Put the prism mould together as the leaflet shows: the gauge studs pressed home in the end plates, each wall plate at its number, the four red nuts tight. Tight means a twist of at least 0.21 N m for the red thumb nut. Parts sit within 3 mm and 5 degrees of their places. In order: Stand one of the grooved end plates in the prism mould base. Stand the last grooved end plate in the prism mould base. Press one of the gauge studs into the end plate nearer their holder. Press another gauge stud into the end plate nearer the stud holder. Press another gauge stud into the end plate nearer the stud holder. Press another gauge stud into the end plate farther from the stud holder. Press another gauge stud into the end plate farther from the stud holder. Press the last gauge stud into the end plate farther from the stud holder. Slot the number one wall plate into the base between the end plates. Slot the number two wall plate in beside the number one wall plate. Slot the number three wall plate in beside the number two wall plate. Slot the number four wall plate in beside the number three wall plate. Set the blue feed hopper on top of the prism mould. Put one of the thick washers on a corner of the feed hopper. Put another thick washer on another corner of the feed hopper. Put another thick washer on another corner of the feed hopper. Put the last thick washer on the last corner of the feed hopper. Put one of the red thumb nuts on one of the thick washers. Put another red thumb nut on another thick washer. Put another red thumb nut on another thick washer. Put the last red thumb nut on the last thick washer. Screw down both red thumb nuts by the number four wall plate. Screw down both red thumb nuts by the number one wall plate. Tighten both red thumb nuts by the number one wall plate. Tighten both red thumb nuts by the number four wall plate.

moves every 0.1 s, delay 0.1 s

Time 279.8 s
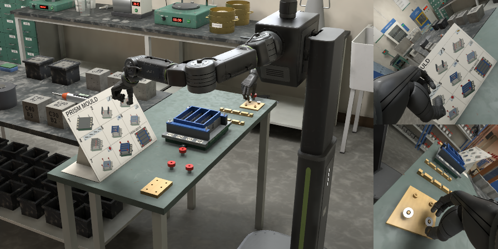C524 R578743878500600500431500428026t512520604i520558606m505559605r492534555l482533550e626648858 L438681707500600500572500431011t514477591i514444592m506463562r492466556l482467550e508631639

Rt500504500i500494500m500495500
Rt500504500i500494500m500495500
Ri499494500m500495500
Rt500504500i499494500m500495500
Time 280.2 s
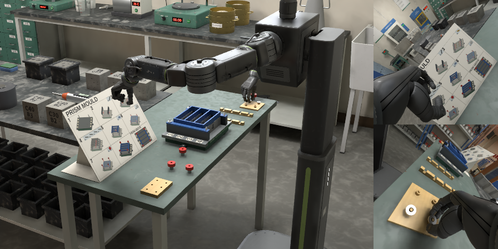C524 R578745878501600500431501428015t512525604i521551606m505553605r492534555l482533550e626650857 L438681707500600500572500431011t514477591i514444592m506463562r492466556l482467550e508631639

Rt501502499i499498499m500499499
Rt501507498i499497498m500498499r500500499l500500499
R500499499t501511497i499496498m500497498r500500497l500500498
R500496499
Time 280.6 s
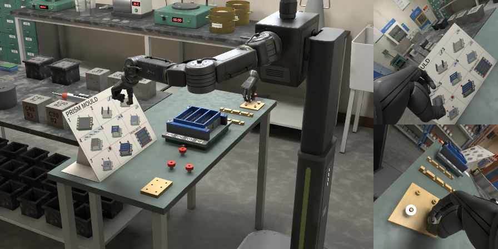C524 R578745879501600501431501428013t512525604i520550605m505552605r492534555l482533549e626650857 L438681707500600500572500431011t514477591i514444592m506463562r492466556l482467550e508631639

R499490497i499495498m500496498l501500498
R498483492i499494498r500500498l501500498
R493475482r500500498
R487468470r500500498l500500498
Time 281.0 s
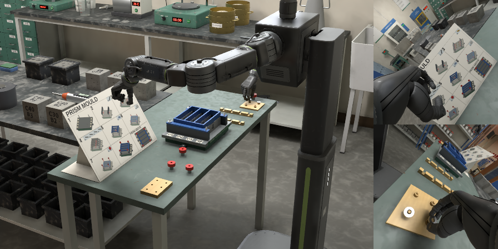C524 R578742877501600501431501428012t512526604i520550605m505552605r492534552l483533547e629646858 L438681708500600500572500431011t514477591i514444592m506463562r492466556l482467550e508631639

R480464458
R476462449r500500498l500500498
R473462444
R472462441
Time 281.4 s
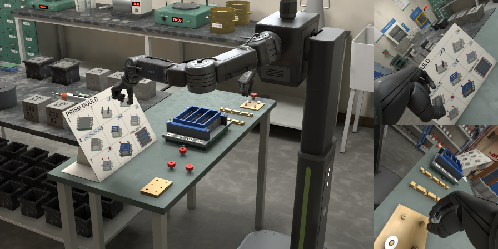C524 R571731864501600501431502428012t512526604i520550605m505552605r492533550l483533545e636638858 L438681707500600500572500431011t514477591i514444592m506463562r492466556l482467550e508631639

R472464440i499495499r500501498l500501499
R471467439
R471474437
R469482436
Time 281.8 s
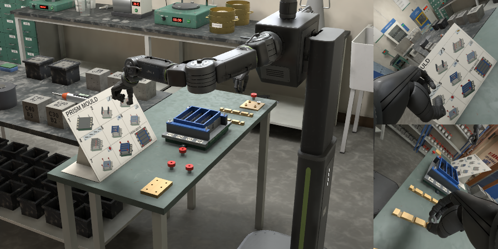C524 R561719844501600501431502428012t512526604i520550606m505552605r492534548l482534543e637636858 L438681707500600500572500431011t514477591i514444592m506463562r492466556l482467550e508631639

R469490434r499501499l500501500
R468495433
R468498432
R468499431
